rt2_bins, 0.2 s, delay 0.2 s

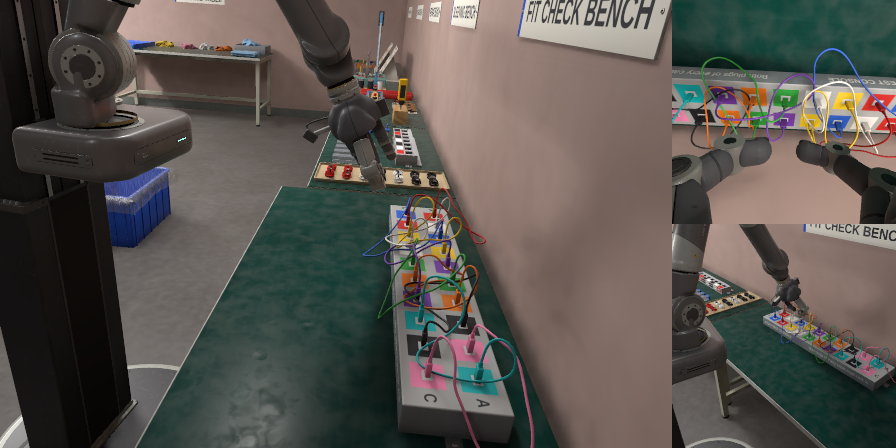R 568 133 973, 43 7 -90, -16 99 0, 22, tips 0 -24 158, 30 125 156, 0 22 160, -30 125 156. Base. Camera 689 -799 1280, -20 90 -39, 97 24 6

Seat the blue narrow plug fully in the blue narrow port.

0 128 126 128 128 128 128 217 128 128 128 128 128 128 128 128 128 128 128 128 128 128 128
